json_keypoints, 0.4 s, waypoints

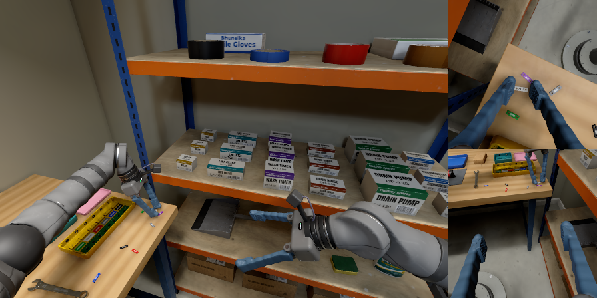R 437 -101 152, 40 74 -54, 91 -40 11, 124. L 689 199 17, -3 -33 -94, -100 9 0, 25. Camera 109 -8 602, 86 -8 -50, -9 -100 0
{"right": {"points": [390.0, -190.8, 216.7, 372.0, -72.4, 144.3, 502.9, -130.5, 160.1]}, "left": {"points": [692.7, 238.9, 130.7, 667.0, 201.6, 17.4, 711.5, 197.4, 17.5]}}

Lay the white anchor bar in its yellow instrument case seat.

{"right": {"points": [390.5, -190.7, 216.5, 372.5, -72.4, 144.1, 503.3, -130.4, 159.8]}, "left": {"points": [691.9, 238.1, 126.1, 672.1, 200.4, 12.6, 706.6, 197.1, 13.0]}}
